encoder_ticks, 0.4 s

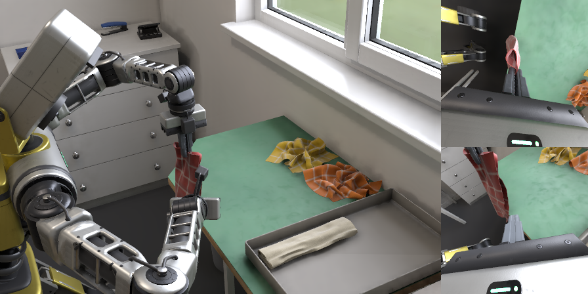R joints 91 72 -105 134 -108 22 10, 398 -103 105, 43 73 -53, 86 -51 0, 0. L joints 103 23 -87 95 103 -97 -19, 430 56 167, 0 0 -100, 100 -1 0, 4. Torso joints 298. Base. Camera 20 -1078 875, 35 79 -50, 90 -44 -5
3083,2863,859,3574,815,2302,2166,0,3222,2314,1054,3124,3217,948,1837,4,298,0,0,2048

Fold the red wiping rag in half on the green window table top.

3083,2863,858,3573,814,2301,2166,0,3201,2274,1024,3000,3186,970,1747,6,298,0,0,2048
